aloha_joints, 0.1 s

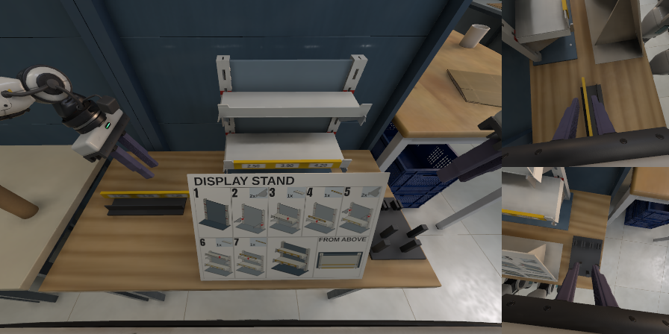R joints 104 88 -88 120 -87 95 -148, 381 -404 279, 18 0 -98, 1 -100 0, 28. L joints 95 60 -105 92 -70 69 -63, 485 275 168, 1 -35 -94, -100 0 -1, 28. Torso joints 389. Base. Head 0 51. Camera 146 0 593, 63 0 -78, 0 -100 0
[1.658, 1.054, -1.825, 1.611, -1.219, 1.208, -1.106, 0.22, 1.812, 1.528, -1.538, 2.098, -1.516, 1.651, -2.579, 0.22, 0.389, 0.000, 0.000, 0.000, -0.002, 0.889]

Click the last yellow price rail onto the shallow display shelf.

[1.581, 1.080, -1.832, 1.519, -1.216, 1.181, -1.238, 0.22, 1.812, 1.528, -1.538, 2.097, -1.517, 1.651, -2.579, 0.22, 0.389, 0.000, 0.000, 0.000, -0.004, 0.888]
